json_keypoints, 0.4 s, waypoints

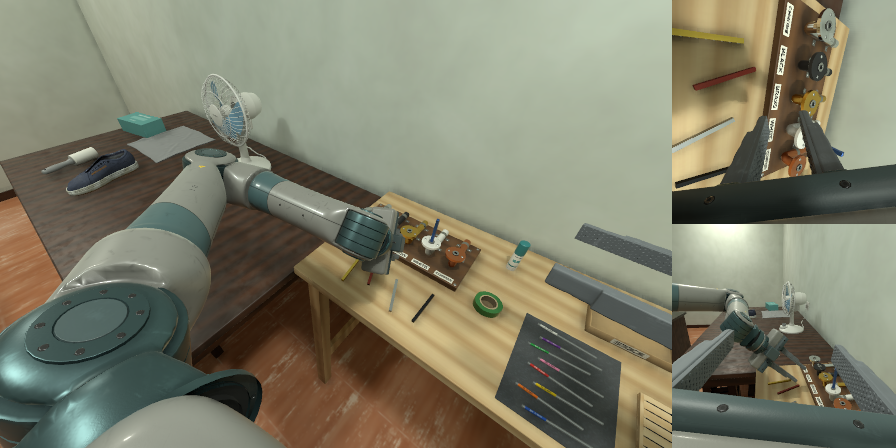R 498 -16 346, 13 99 -7, 98 -14 -13, 128. L 587 264 110, 71 8 -70, 65 31 70, 40. Camera 119 55 601, 58 49 -65, 65 -76 0
{"right": {"points": [481.6, -134.9, 354.2, 425.2, -5.7, 355.4, 570.4, -26.9, 336.0]}, "left": {"points": [501.7, 253.9, 193.8, 606.4, 273.1, 130.9, 567.7, 254.8, 89.2]}}

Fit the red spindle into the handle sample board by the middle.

{"right": {"points": [481.5, -134.8, 354.3, 425.1, -5.6, 355.4, 570.3, -26.8, 336.2]}, "left": {"points": [497.7, 268.7, 198.9, 595.1, 274.6, 122.9, 549.5, 294.0, 89.5]}}
